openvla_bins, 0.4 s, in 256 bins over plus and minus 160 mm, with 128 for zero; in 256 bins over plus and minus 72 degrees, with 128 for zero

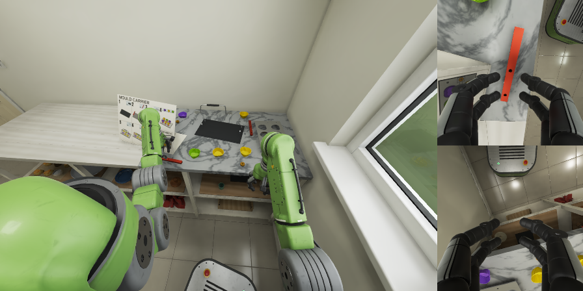R 176 177 621, 0 70 72, -93 -26 25, 32, tips 18 -24 146, 18 24 147, -18 24 147, -18 -24 147. L -316 48 842, 0 70 72, -7 71 -70, 33, tips 18 24 146, 18 -25 147, -18 -24 146, -18 25 147. Base. Head 21 46. Camera 697, 0 -70 -72

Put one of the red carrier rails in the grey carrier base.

128 128 128 128 128 128 66 128 128 128 128 128 128 128 128 128 128 128 128 135 136 136 128 135 135 66 128 128 128 128 128 128 128 128 128 128 128 128 128 128 128 128 128
